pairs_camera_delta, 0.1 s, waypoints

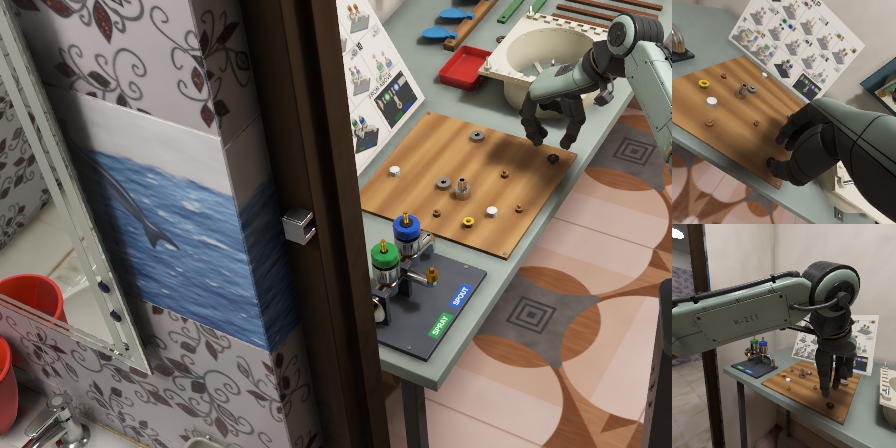R 383 -154 1979, 10 72 68, -86 -29 43, 28, tips 20 33 149, 31 79 150, 8 80 149, -13 48 79. Camera 1347, -10 -72 -68

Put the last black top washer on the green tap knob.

position x=+6 y=+12 z=+17 rotation rx=+0.4 ry=+0.3 rz=-0.2 grip=+1 thumb thumb_x=+0 thumb_y=+0 thumb_z=+0 index index_x=+0 index_y=+0 index_z=+1 middle middle_x=+0 middle_y=+0 middle_z=+0 ring ring_x=+0 ring_y=+0 ring_z=-1
